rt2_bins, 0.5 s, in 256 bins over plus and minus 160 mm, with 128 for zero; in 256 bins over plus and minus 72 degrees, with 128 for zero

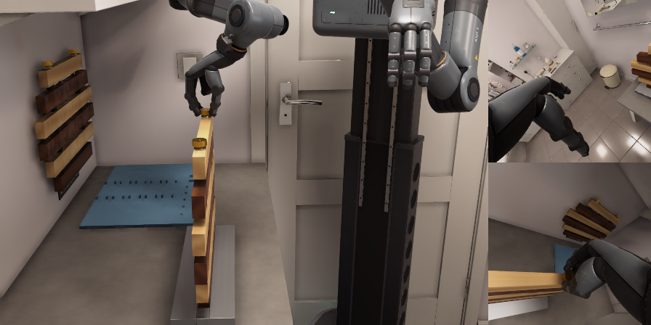R 510 -202 351, 0 1 -100, 5 -100 -1, 18, tips 14 30 123, 25 62 125, 6 66 124, -13 41 58. L 510 216 464, 0 0 -100, -94 -33 0, 96, tips 17 13 122, 29 -106 123, 6 -107 125, -18 -107 121. Camera 1424 489 627, -79 -51 -33, -54 84 -2

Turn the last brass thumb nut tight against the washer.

0 128 128 129 128 128 123 248 129 128 128 128 128 128 128 128 128 128 128 128 128 128 128 128 128 128 0 128 128 128 128 128 128 128 128 128 128 128 128
